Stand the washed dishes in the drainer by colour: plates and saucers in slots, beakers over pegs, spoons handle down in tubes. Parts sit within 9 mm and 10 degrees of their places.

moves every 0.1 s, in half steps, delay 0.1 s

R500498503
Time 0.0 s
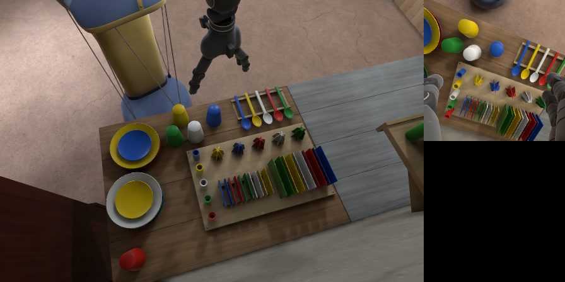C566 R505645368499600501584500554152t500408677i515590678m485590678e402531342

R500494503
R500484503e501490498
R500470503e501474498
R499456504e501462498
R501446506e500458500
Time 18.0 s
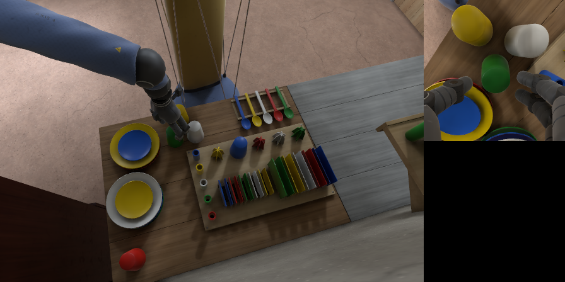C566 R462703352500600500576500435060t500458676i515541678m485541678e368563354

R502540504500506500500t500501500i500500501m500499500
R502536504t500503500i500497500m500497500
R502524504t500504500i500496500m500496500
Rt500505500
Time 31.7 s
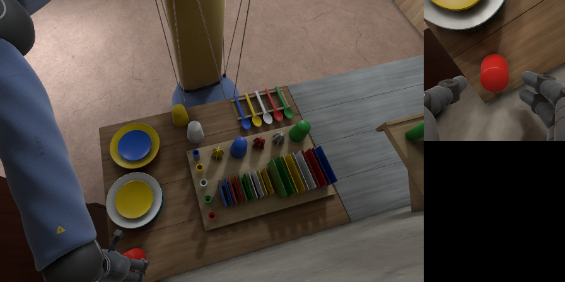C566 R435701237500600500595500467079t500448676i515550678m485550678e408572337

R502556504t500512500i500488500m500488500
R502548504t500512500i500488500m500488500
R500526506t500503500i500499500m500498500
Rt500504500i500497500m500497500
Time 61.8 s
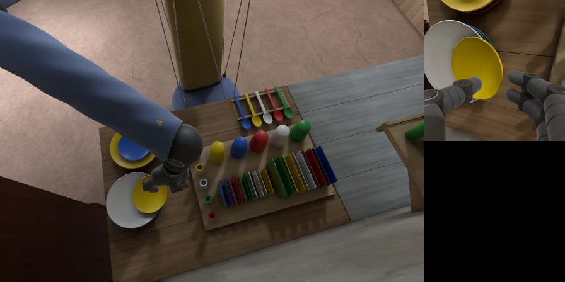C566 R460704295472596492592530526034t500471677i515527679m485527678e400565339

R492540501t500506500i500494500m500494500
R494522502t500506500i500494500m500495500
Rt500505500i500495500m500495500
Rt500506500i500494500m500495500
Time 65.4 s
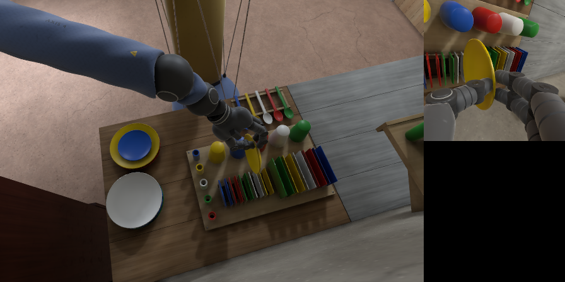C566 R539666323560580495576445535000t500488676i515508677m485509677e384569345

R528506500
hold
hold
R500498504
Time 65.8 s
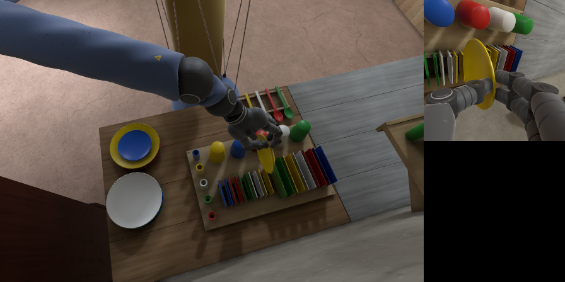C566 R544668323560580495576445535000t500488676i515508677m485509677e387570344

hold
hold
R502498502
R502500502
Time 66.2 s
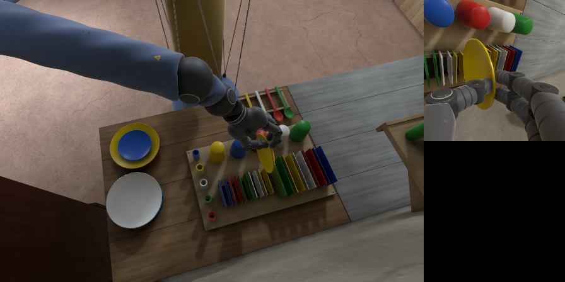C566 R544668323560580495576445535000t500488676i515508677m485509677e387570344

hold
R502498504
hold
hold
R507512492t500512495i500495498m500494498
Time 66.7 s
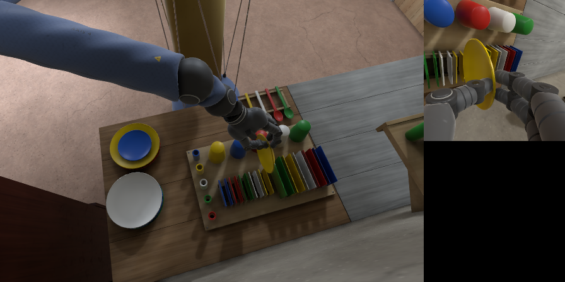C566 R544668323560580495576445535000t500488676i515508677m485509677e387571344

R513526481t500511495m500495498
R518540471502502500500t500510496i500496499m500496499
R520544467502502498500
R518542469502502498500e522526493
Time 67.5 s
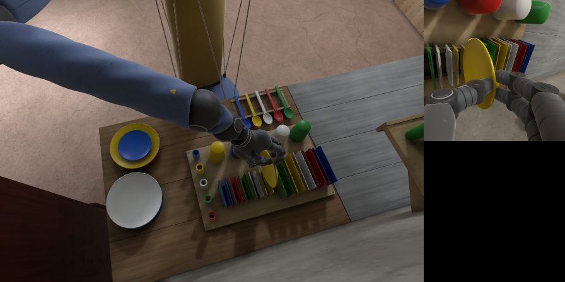C566 R549683313561579496576444533000t500488676i515509677m485509677e396579341

R501522490
R500518494497502508500
R504514496495504518500
R508512499492508528500
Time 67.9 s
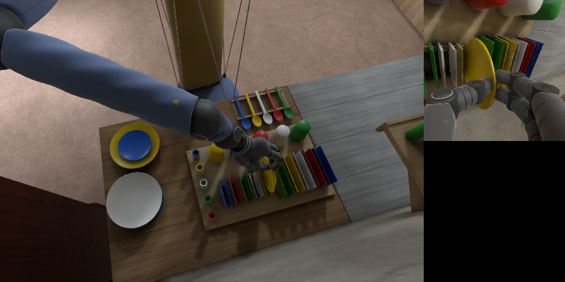C566 R549688310558581495578446533000t500488676i515509677m485509677e400579340

R508512497490510533500
R510510499490510535500
R508510499489510537500e608464477
R508510499489510537500e622462480
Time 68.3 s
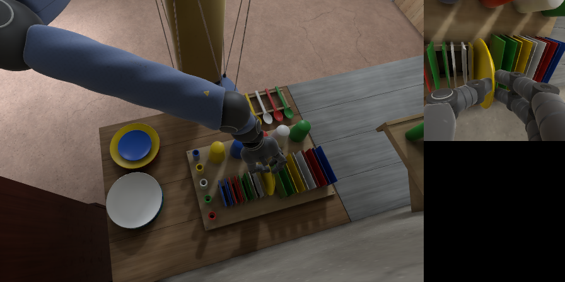C566 R550692309538591486590467530000t500488676i515509677m485509677e418573335

R508510497490508535500
R506512498492506526500
R504504498495504514500
R500504500497502508500
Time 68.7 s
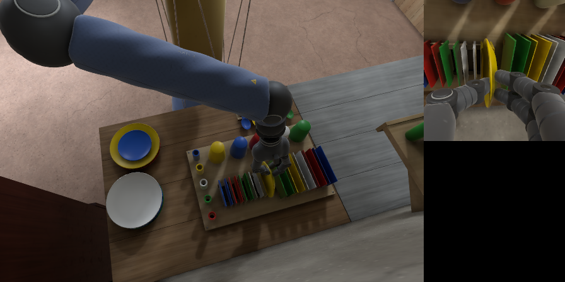C566 R551694308518596479596488526000t500487677i515509677m485510677e435569333

R500500502
hold
hold
Rt500505498i500498500m500498500
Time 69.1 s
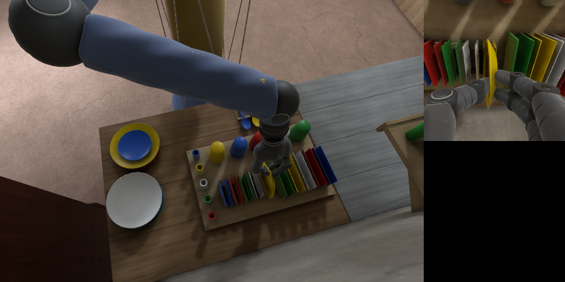C566 R551694307516596478596490526000t500487677i515509677m485510677e436569333

R502500504502500500500t500500501i500499500m500499500
Rt500499500i500502500m500502500
R500500504500500500500t500498499i500503500m500503500
Rt500497499i500504500m500504500
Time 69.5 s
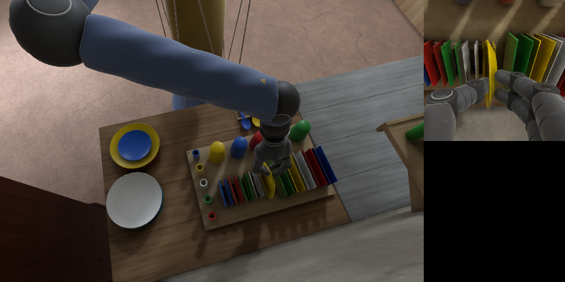C566 R551694307516596479596489526002t500485677i515510677m485511677e436569333

Rt500492499i500509500m500509500
Rt500484500i500517501m500517501
Ri500516501
R502496502
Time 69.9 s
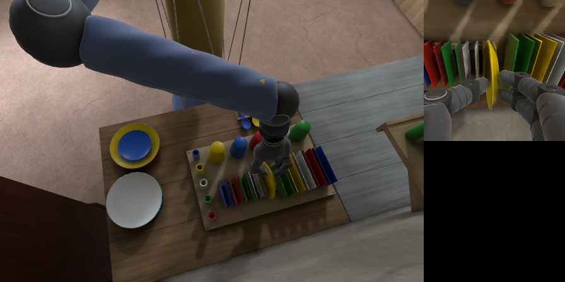C566 R551695308516596479596489526026t500474677i515522678m485523677e436569333

Rt500497500
hold
hold
R500482506
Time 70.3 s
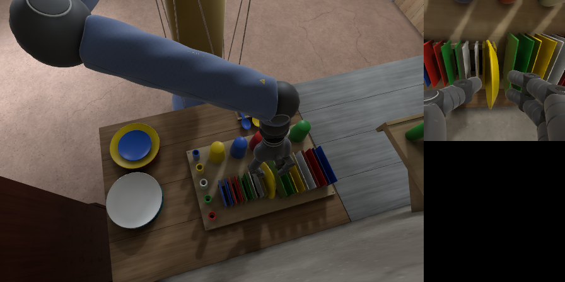C566 R551695307516596479596489526038t500469677i515529678m485529678e436569333

R495454512
R473432512
R438426504502500504500
R402442492503500508500e423454509
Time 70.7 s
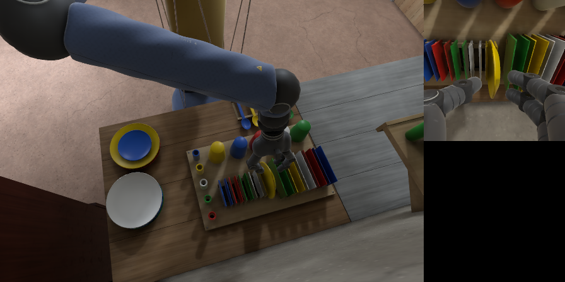C566 R544683309516596479596490526038t500469677i515530678m485529678e428562333

R379472484505500512500e423466511
R369498479507500516500e425480513
R365510475507500520500e437492512
R367518477509502523500e449496511
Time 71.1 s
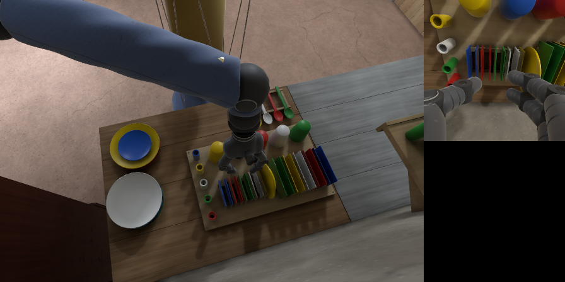C566 R518681304506598483597499526038t500469677i515530678m485529678e413556336

R365520477508502525500e459496509
R365524477508502525500e463498510
R367526479508500525500e469504508
R367530479508500525500e469508508
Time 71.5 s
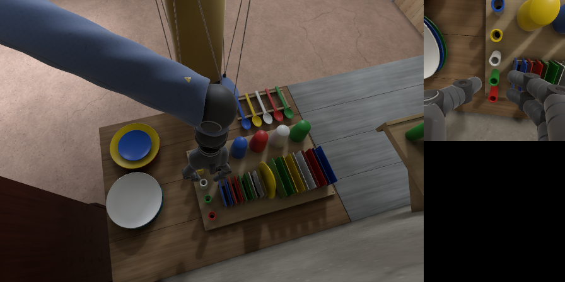C566 R489686299490599489596512526038t500469677i515530678m485529678e403555338

R367534477507500522500e471510508
R371542477505502518500e461516511
R377544480503502514500e457524513
R397544485e459524513
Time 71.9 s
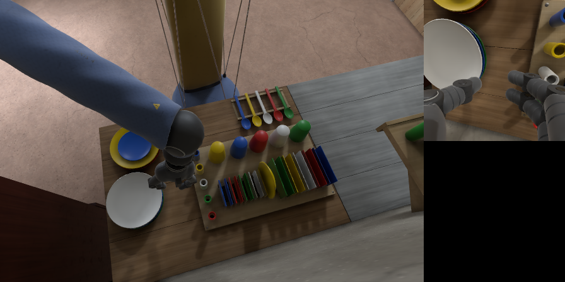C566 R461695294478597493594523526038t500469677i515530678m485529678e394558341

R430542491500500504500
R464530496
hold
R500498502
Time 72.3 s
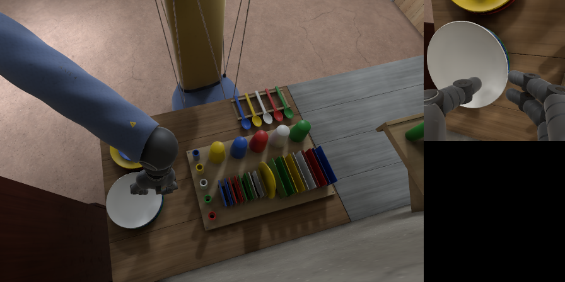C566 R451702292477597494593524526038t500469677i515530678m485529678e390561342

hold
hold
hold
hold
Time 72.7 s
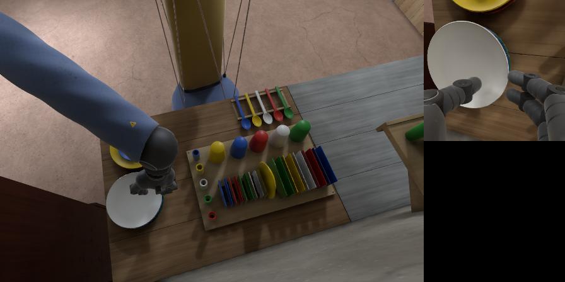C566 R451702292476597493593524526038t500469677i515530678m485529678e390561343

hold
hold
R510516505t500505500i500495500m500495500
R516536507
R514548507t500505500i500495500m500495500
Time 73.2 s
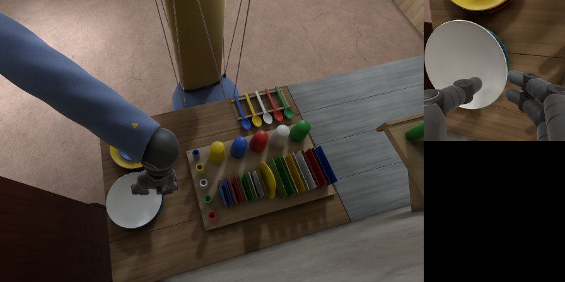C566 R453706293476597493593525526031t500472677i515526678m485526678e392564342

R506548502t500505500i500495500m500495500
R498542502t500505500i500495500m500495500
R490532501500500500500t500505500i500495500m500495500
R494514502t500505500i500495500m500495500
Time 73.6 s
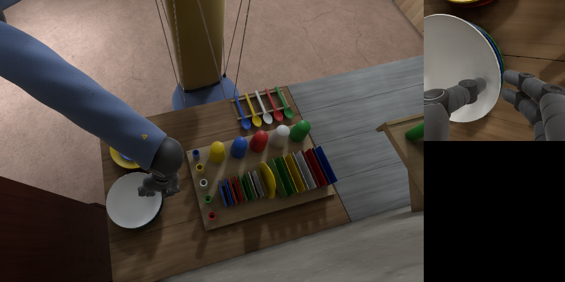C566 R452715292476597494593525526020t500478677i515521678m485521678e394570341

Rt500505500i500495500m500495500
Rt500505500i500495500m500495500
Rt500505500i500495500m500495500
Rt500505500i500495500m500499500
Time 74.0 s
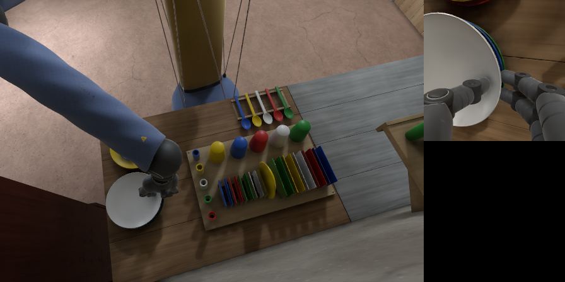C566 R452716292476597494593525526010t500483677i515516678m485516679e394570341

Rt500502499i500498499m500498499
Rt500507496i500494497m500494497
Rt500511495i500490496m500490496
Rt500512495i500489496m500489496
hold
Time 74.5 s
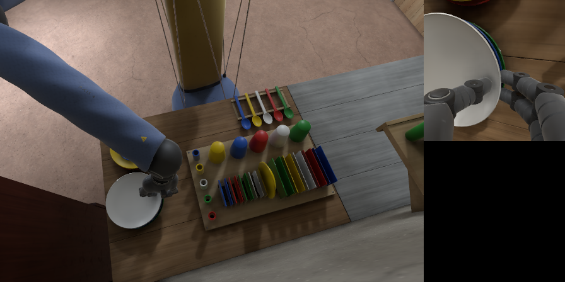C566 R452716292476597494593525526006t500486676i515514678m485515678e394570341

Ri500490496
hold
R500494502
R498476502e498486500
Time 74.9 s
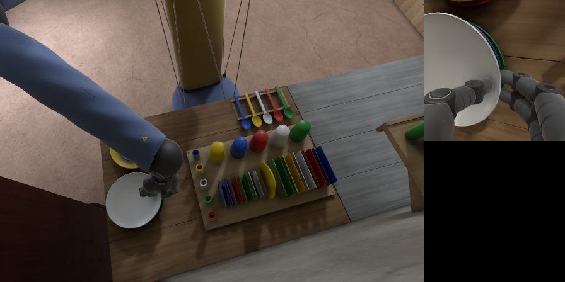C566 R452716292476597493593525526005t500486676i515514678m485514678e394570341

R494452502
R484428497500500496500
R472414494502500494500
R456406491503500488500t500511495
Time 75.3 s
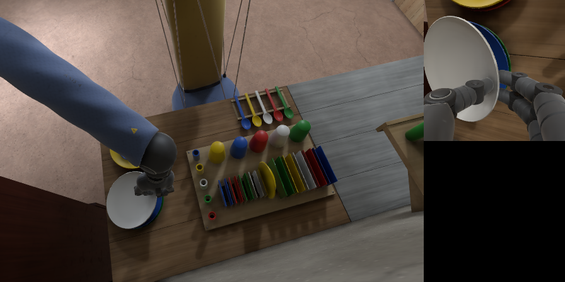C566 R448703292478597494594523526001t500487675i515511676m485511677e387562344

R443402486505500482500e409454546
R425402481508500474500
R423402481510500469500t500510496i500494498
R472410504508500472500
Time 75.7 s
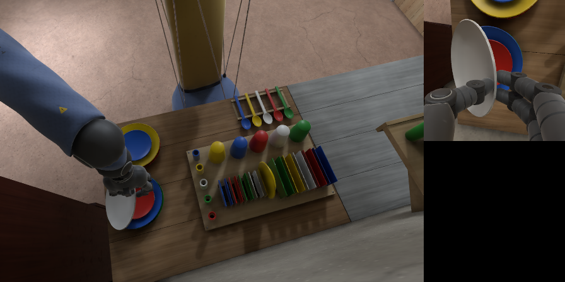C566 R435683288495600498596505527000t500488675i515510676m485510676e364554357

R540416529501500480500
R595430547499498484500e491482507
R614442556499498484500e498486502
R620452560499498480500e500496500
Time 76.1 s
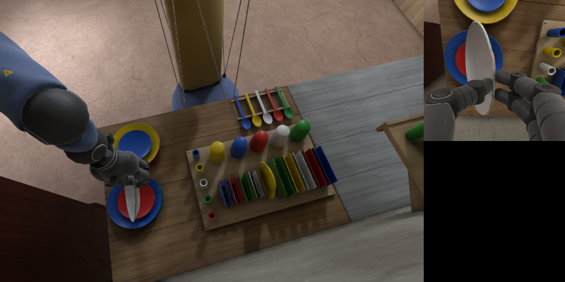C566 R449668296509600499596491528000t500488676i515509676m485510676e358550361

R618458560497498478500t500511495m500495499e496506502
R616458560498496474500e498506502
R618460560498496474500e502510498
R622464560498496474500e500514496
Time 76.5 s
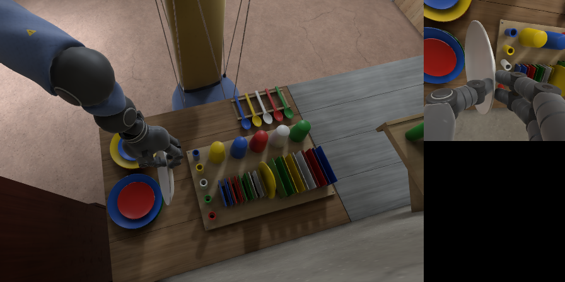C566 R474660308525597497592477530000t500488676i515509676m485510677e358550361

R624464558498498472500e504516494
R624466558498498472500e507516492
R622468558498498472500e515516489
R624468560498496474500
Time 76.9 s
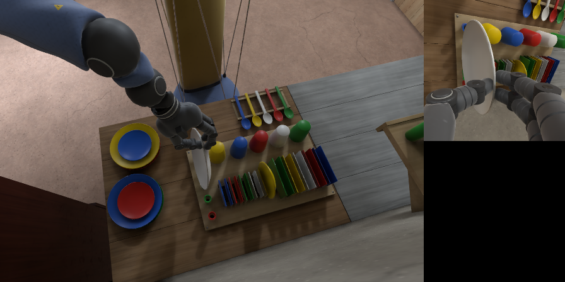C566 R500653319543590496586461532000t500489675i515509676m485510677e362552358

R624470560498496476500
R624470558497498478500e540520473
R627472557497498480500e550516467
R629472557499498484500e569510460
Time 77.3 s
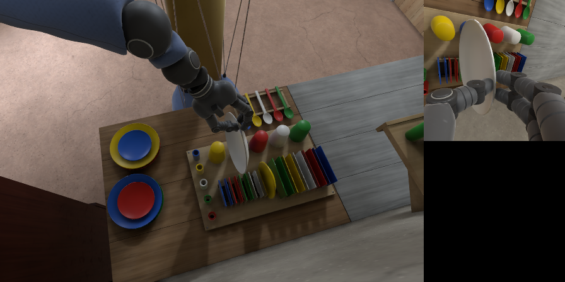C566 R525647331555583495579449535000t500489675i515510676m485510677e372554352

R629474557501498488500e587506456
R631476555e601500453
R631476553e615494454
R627482551e621496458
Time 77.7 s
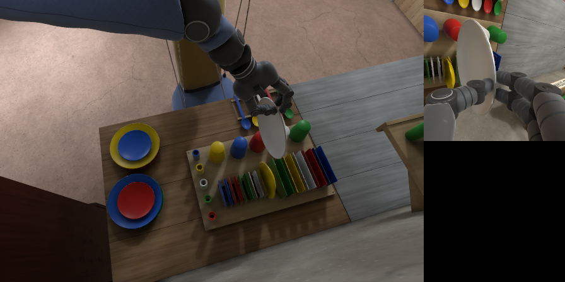C566 R552643342559581496576446535000t500489675i515510676m485510677e394553341

R621484544498500498500e619498466
R596496530e594504476
R565506514e561508486
R530506504e526512494
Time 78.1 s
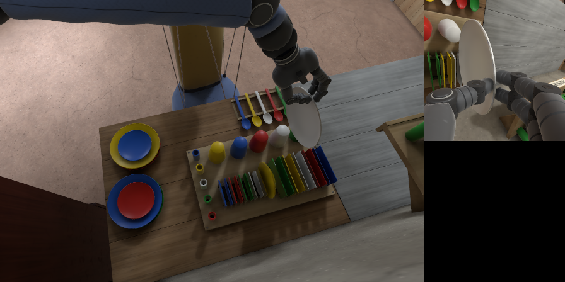C566 R573642348559580496576446536000t500489675i515510676m485510677e415552336

R510502501e506510498
Re494502502
Rt500512495i500495499m500494498
R502494504
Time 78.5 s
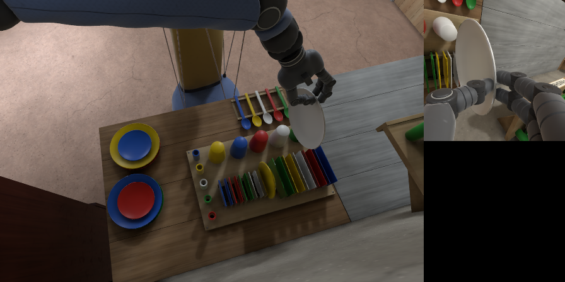C566 R574643348560580495576445536000t500489675i515510676m485510677e417552335

R504496502
R507510488t500510495
R512524471500502498500t500509495m500495498
R517534457502502498500t500508496i500495499
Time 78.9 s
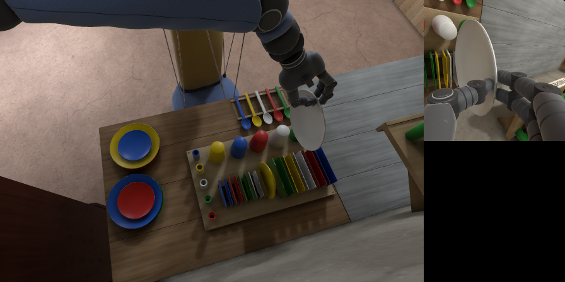C566 R575645345560580495576445535000t500489676i515510677m485510677e417554335

R519538449m500496499
R522540447i500496499e512526497
R521538449500502498500e512526497
R519534455
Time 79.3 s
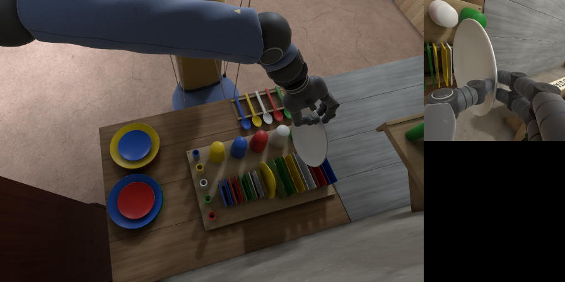C566 R580654333561579496576444534000t500489676i515511678m485510677e421560334

R515528459500502498500
R508534470
R505532480t500508497
R503534488
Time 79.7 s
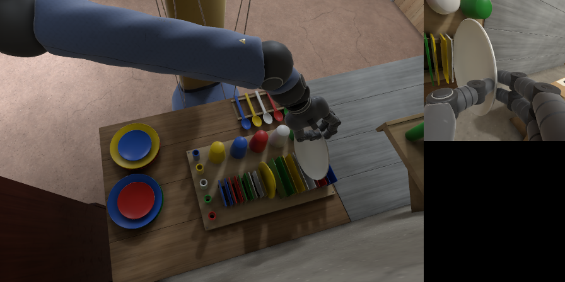C566 R582661326561579496575443533000t500489676i515511678m485510677e423566334

R503534486e508518497
R503532488497502508500e526500496
R503526490495504518500e546488495
R507522492492506528500
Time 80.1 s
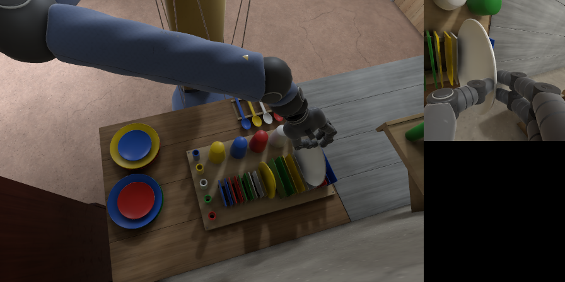C566 R582669323557582494579448533000t500489676i515511678m485510677e428566333

R509520493490508533500
R510524497490510535500
R510522495489510537500
R511522493489508537500e630460511
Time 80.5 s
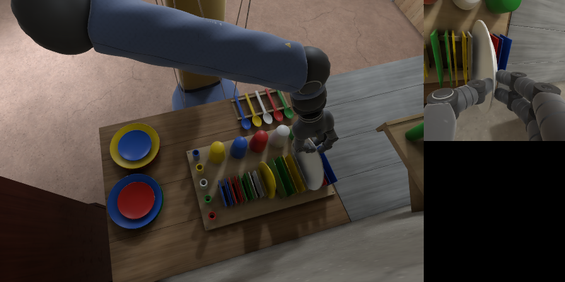C566 R583674320535593486590470531000t500489676i515510677m485510677e449559333

R508520495489508537500e631466517
R506514496492506528500
R506508498495504514500
R500504500498502506500
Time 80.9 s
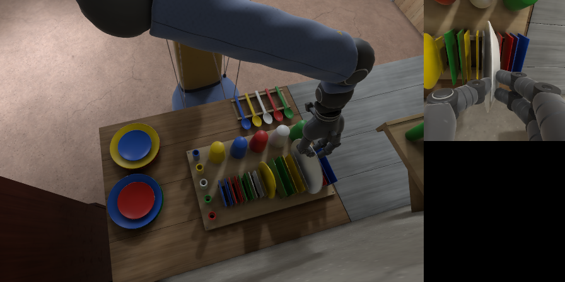C566 R584677319518596480595488528000t500488677i515511677m485510677e466555335

R498504502
hold
hold
R502498502500500500500
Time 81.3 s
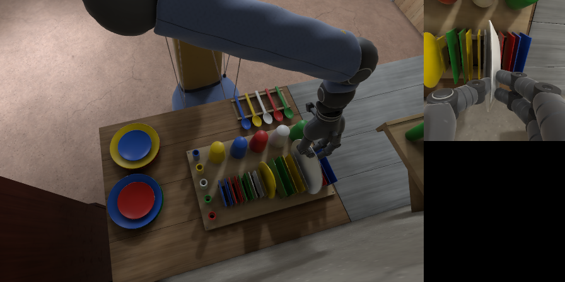C566 R584677318517596480595489528000t500488677i515511677m485510677e468554336

hold
hold
hold
hold
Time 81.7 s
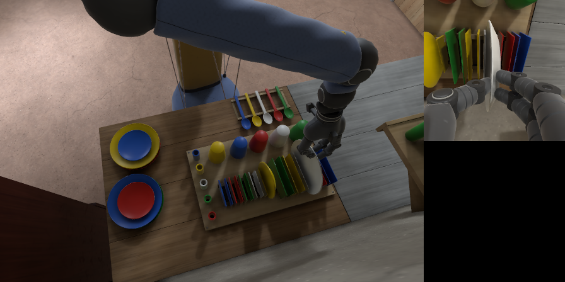C566 R584677318517596480595489528000t500488677i515511677m485510677e467555335

hold
R502496502t500510495m500496499
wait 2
R500500504t500505498i500498500m500498500
R500502506t500499500i500499500m500499500
R500504506498500502500t500498500i500501500m500501500
Rt500498500i500503500m500503500
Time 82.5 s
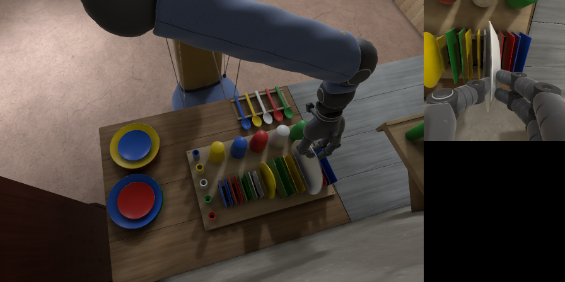C566 R584677318517596480595489528002t500486677i515511677m485511678e467555335

Rt500497500i500505500m500505500
Rt500492499i500509500m500509500
Rt500484499i500516500m500516500
Rt500486500
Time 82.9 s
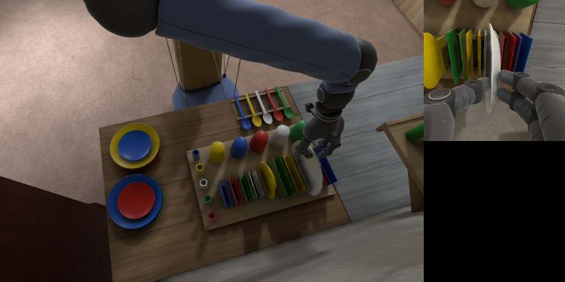C566 R584678318517596479595490528014t500480677i515518677m485517678e468555336

hold
Rt500497500
Ri500502501
hold
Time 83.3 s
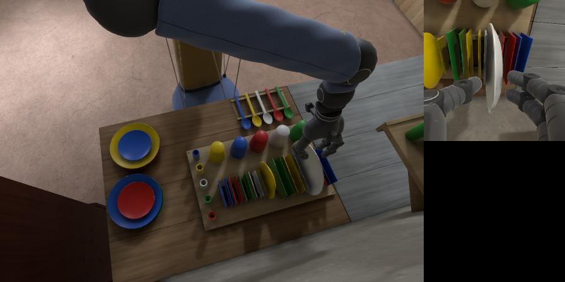C566 R584678318517596479595490528038t500469676i515530678m485529678e468555336

R500482506m500501500
R495456512
R473434510
R440430500500500502500e440456496
R405448488502500504500e416462494
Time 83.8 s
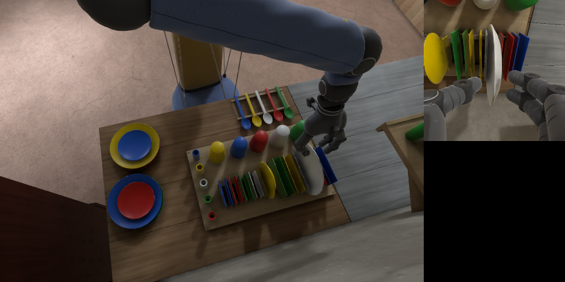C566 R580669320517596479595490528038t500469676i515530678m485530678e460548335

R381476476504500506500e404480494
R370500469503502510500e402494496
R370508467503502512500e410492500
R372510471503500514500e416496502
